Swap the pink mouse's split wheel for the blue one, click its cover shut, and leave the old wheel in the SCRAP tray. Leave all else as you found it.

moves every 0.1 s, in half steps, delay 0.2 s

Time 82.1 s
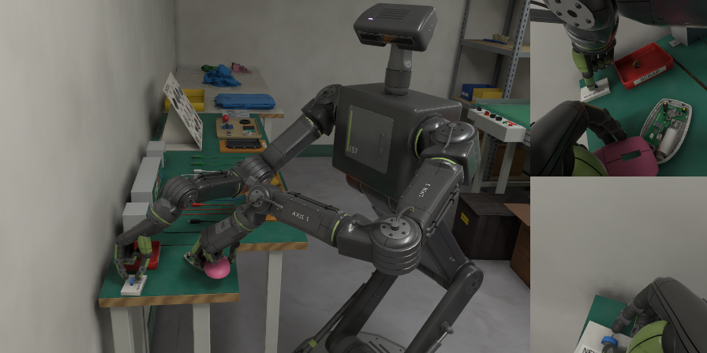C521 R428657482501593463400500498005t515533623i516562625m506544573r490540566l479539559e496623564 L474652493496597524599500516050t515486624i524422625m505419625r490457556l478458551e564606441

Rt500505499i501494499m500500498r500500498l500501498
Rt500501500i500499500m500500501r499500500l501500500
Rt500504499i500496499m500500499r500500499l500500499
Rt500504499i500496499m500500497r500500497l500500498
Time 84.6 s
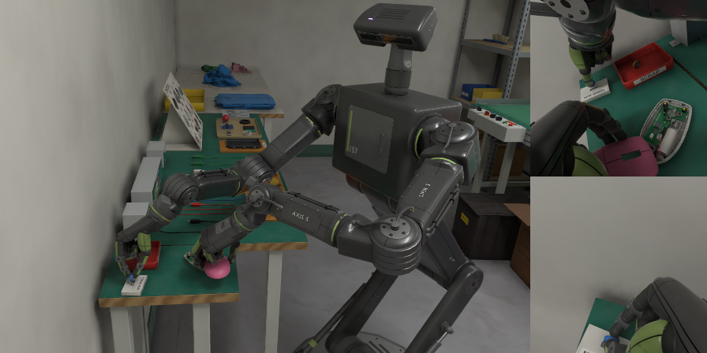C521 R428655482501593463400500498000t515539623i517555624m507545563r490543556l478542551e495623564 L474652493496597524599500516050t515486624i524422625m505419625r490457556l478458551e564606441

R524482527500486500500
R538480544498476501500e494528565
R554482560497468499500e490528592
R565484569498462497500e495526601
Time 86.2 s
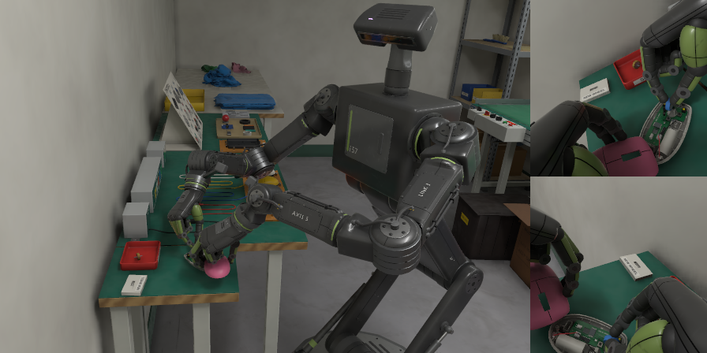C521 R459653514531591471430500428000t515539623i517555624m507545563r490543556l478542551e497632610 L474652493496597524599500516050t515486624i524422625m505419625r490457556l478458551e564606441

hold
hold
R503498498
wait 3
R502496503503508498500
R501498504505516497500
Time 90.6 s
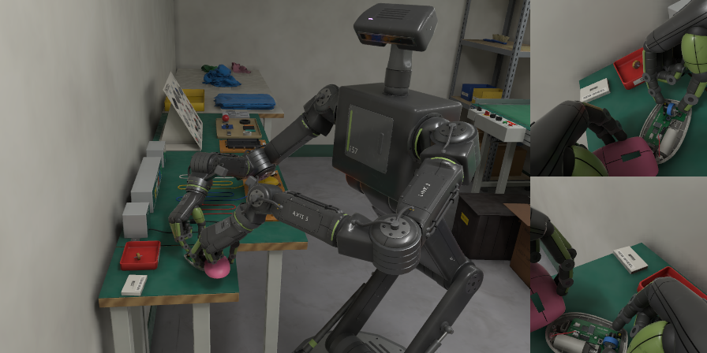C521 R459655515530591470425503434011t515528624i516565625m506543574r490540566l479539559e498633610 L474652493496597524599500516050t514486624i524423625m505419625r490457556l478458551e564606441

R516500513
R506506505
R502506499
R502508499
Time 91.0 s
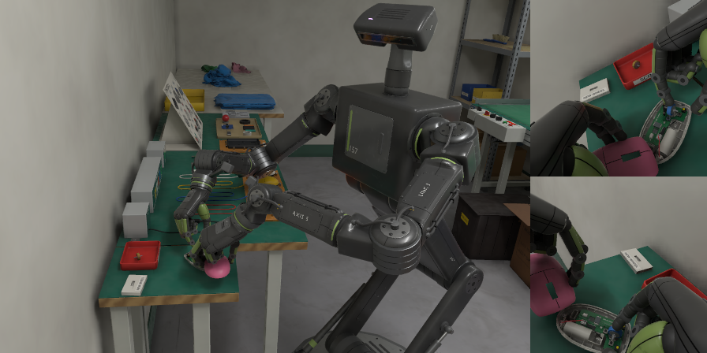C521 R462654517530591470429500429011t515528624i516565625m506543574r490540566l479539559e499633614 L474652493496597524599500516050t514486624i524423625m505419625r490457556l478458551e564606441

R503514501i499501500
R504518502
hold
hold
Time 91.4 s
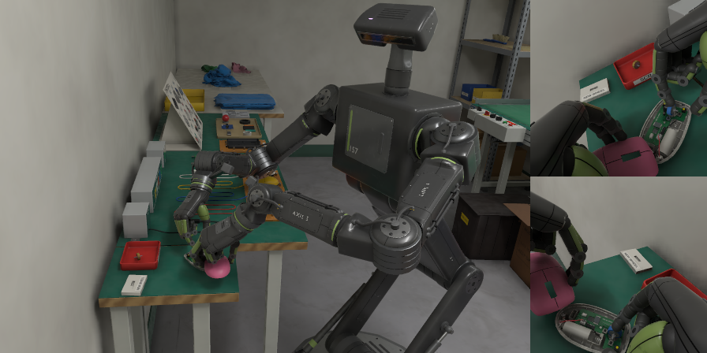C521 R462655517529591469429498429010t515528624i516563625m506543574r490540566l479539559e500633614 L474652493496597524599500516050t514486624i524423625m505419625r490457556l478458551e564606441

R504506502i498503501
R503492505
R495470518502506489500i498504501
R484448533499516481500i499502501
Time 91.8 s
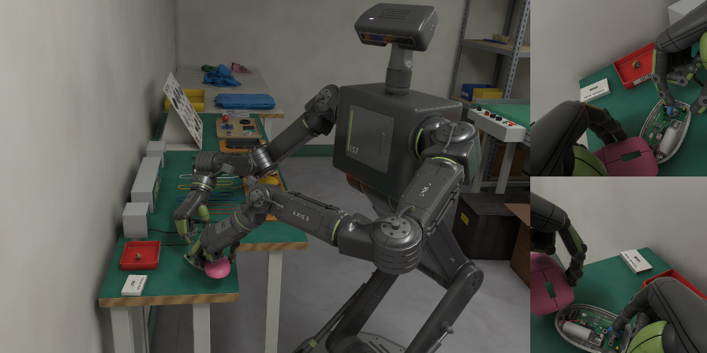C521 R462654517529591469429499429010t515528624i515564625m506543574r490540566l479539559e499633614 L474652493496597524599500516050t514486624i524423625m505419625r490457556l478458551e564606441

R472440551497526471500i500499500 L502496506497490499500
R465444566498532462500 L501498512494478499500
R460448572498534458500 L499502523491462497500
R460450569497534461500 L497504527486448497500
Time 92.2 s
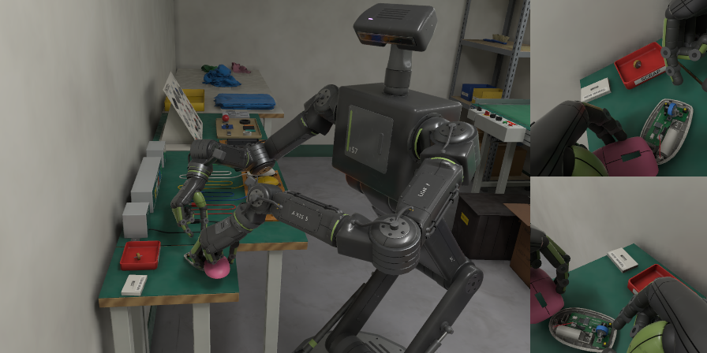C521 R458644525539584464421511440011t515528624i515566626m506544574r490540566l479539559e497628619 L474652493495597523598500521050t514486624i524423625m505419625r490457556l478458551e562606442

R470458555497528468500 L494504531485442496500
R482470537498518480500 L495502528485444496500
R493484517499510488500 L496502522488456496500e452500560
L500500514492470498500
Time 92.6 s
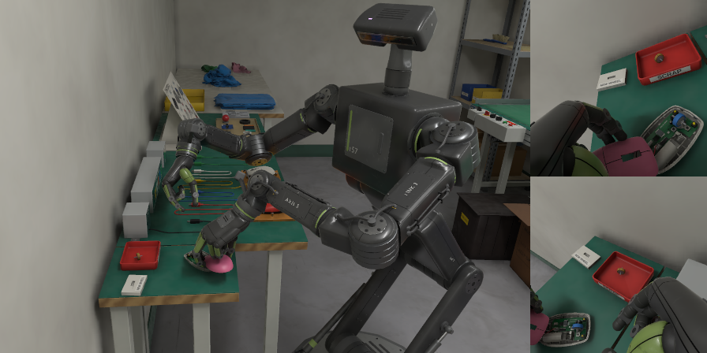C521 R451635538551572452415532458011t515528624i515566626m506544574r490540566l479539559e495624623 L473653499492599512583500555050t514486624i524423625m505419625r490457556l478458551e551609455

L501498504496484501500
hold
hold
L503498501
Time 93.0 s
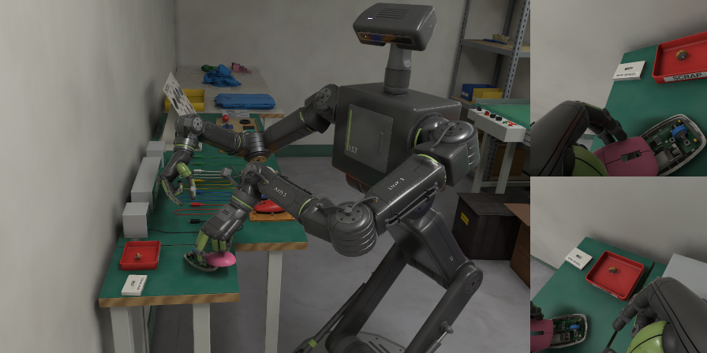C521 R450634539551570450415534460011t515528624i515566626m506544574r490540566l479539559e495623624 L472654501492600505571502570050t514486624i524423625m505419625r490457556l478458551e547609460

R503498501 L501498502
L493496507508502509500
L483492514518502519500
L472492522523500523500
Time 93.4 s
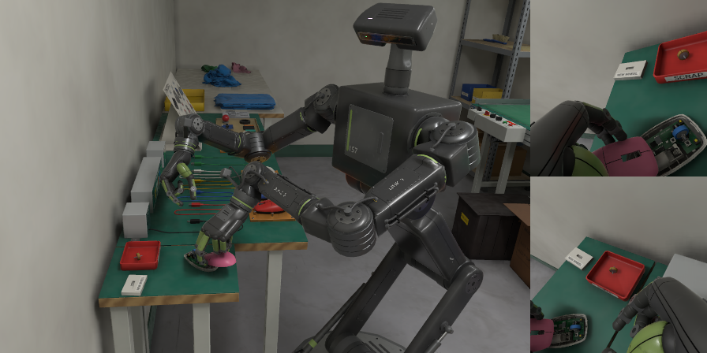C521 R450634539551570450415534460011t515528624i515566626m506544574r490540566l479539559e495623624 L472654502491599505571502570050t514486624i524423625m505419625r490457556l478458551e548610460

L464496532519500521500
L463508535512502514500
L470516530e483504529
L484516519501500502500
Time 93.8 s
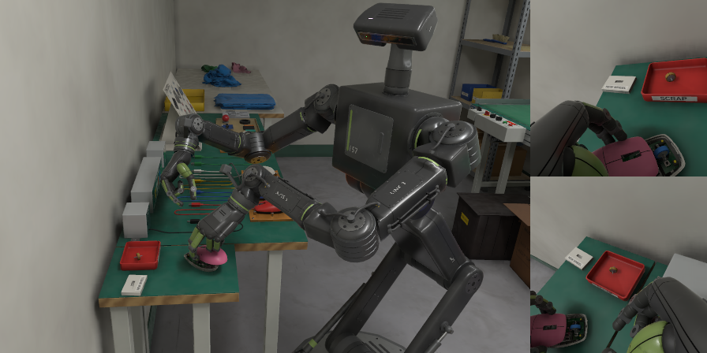C521 R450634539551570450415534460011t515528624i515566626m506544574r490540566l479539559e495623624 L465653508477595519571503570050t514486624i524423625m505419625r490457556l478458551e548614463

L496512505
hold
L503500498
hold
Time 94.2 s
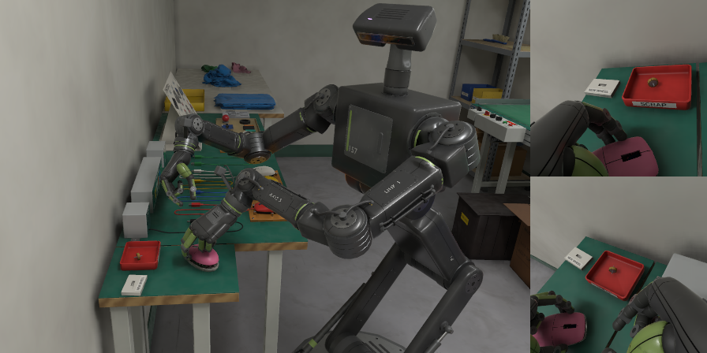C521 R450634540551570450415534460011t515528624i515566626m506544574r490540566l479539559e495623624 L461657511476595520572503570050t514486624i524423625m505419625r490457556l478458551e547614465

Lt505451482i498522495m500527489
hold
L503498498500498500500
L503496498500496500500
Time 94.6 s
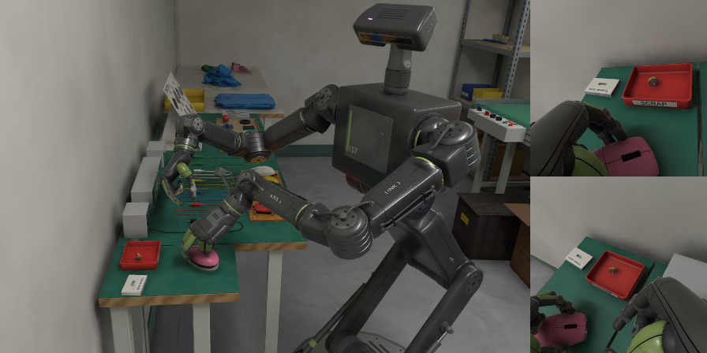C521 R450634540551570450415534460011t515528624i515566626m506544574r490540566l479539559e495623624 L461657511476595520572503570050t514486624i524423625m505419625r490457556l478458551e547614465

L503498498
hold
hold
hold
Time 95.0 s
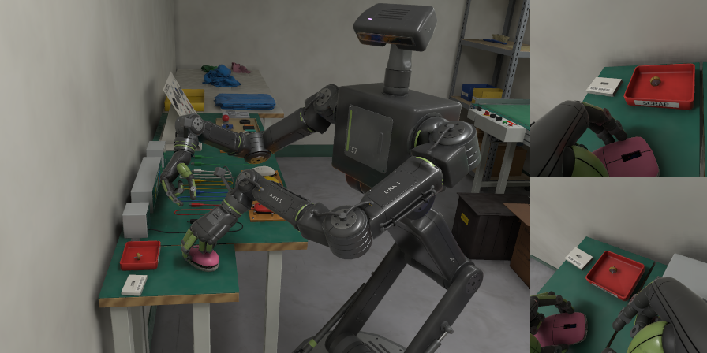C521 R450634539551570450415534460011t515528624i515566626m506544574r490540566l479539559e495623624 L461657511476595520570503571050t514486624i524423625m505419624r490457556l478458551e547614466

L502500499
L503502498
L503502498
L502502499
L503504501
L503504501
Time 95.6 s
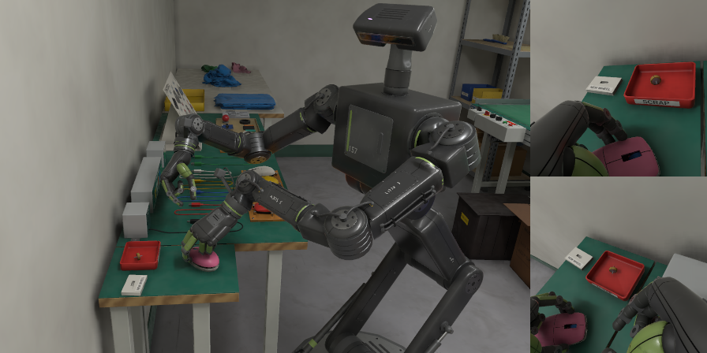C521 R450634539551570450415534460011t515528624i515566626m506544574r490540566l479539559e495623624 L461658510476595520570503571050t514486624i524423625m505419624r490457556l478458551e547615466

L503504498
L503504498
L503506498503500501500
L503508498
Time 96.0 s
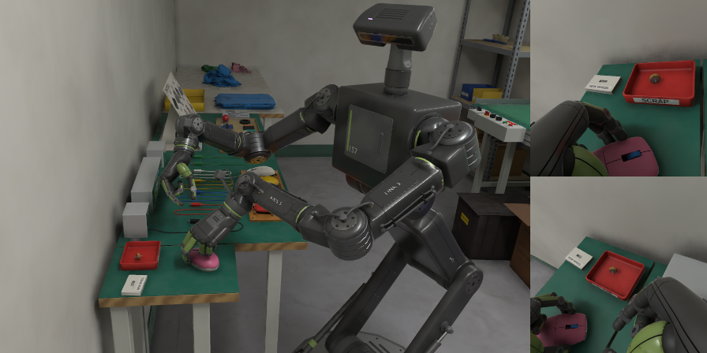C521 R450634540551570450415534460011t515528624i515566626m506544574r490540566l479539559e495623624 L461659511476595520570503571050t515486624i524423625m506419624r490457556l478458551e547615466

L503508498
hold
hold
Rt500496501i500504500 L503506498t502473495i499511498m500514496
L503502498t499500500i500501500m500501500
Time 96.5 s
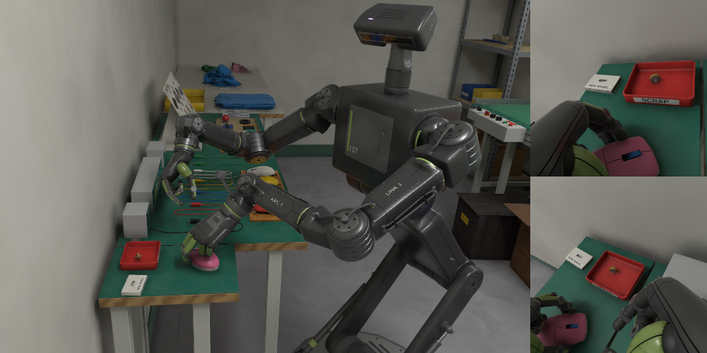C521 R450634540551570450415534460011t515528624i515566626m506544574r490540566l479539559e495623624 L461659511475594522570502571050t515486624i525423625m506420624r490457556l478458551e548615465

Rt500496500i500503500 L503500498t500502500i500498500m500498500
L504498499t500504499i500496500m500496500
L504496499t500511499i500490500m500490500r500501502l500501501
R504496499499498503500 Lt500519498i499479499m500480500r500503503l501503503
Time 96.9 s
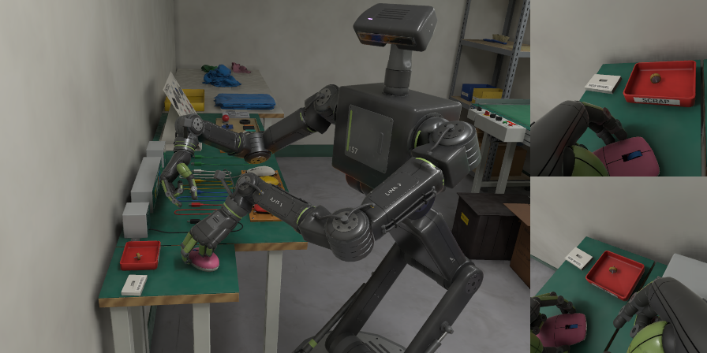C521 R450634539551570450415534460017t515524624i515569626m506544574r490540566l479539559e495623624 L461659510476595521570502571056t515490624i525420625m506417624r490457556l478458551e548615465

R507500493500492507500 Lt500512500i499486500m500487501r500501505l500501504
R513504484499484513500 L503494501t500503500i499495500m500497500r500501503l500501503
R521508471498474521500 L502484499t500497501m500504500r500499505l501501506
R529512461498464528500 L503472498t500497501r500501505
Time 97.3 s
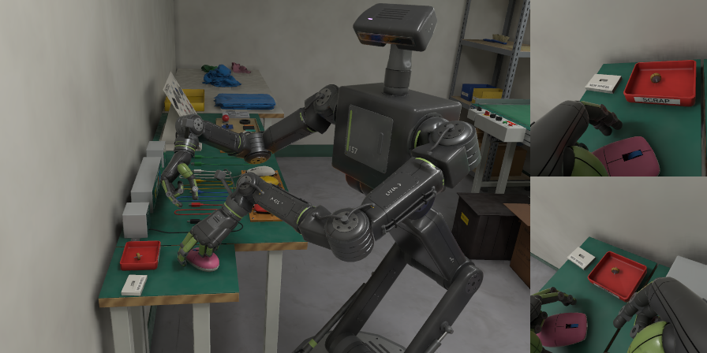C521 R451634538551572453416530455017t515524624i515569626m506544574r490540566l479539559e495624623 L462659510476595521570502571087t515505624i524403625m506401625r490459560l478460554e548615465

R533514453497456534500 L516454491r500501505
R535514452496454537500 L527438483t500499500r500500502e504474471
R535516452496454537500 L546428471r500500501e514470454
R535518452496454537500 L561426462e524472447
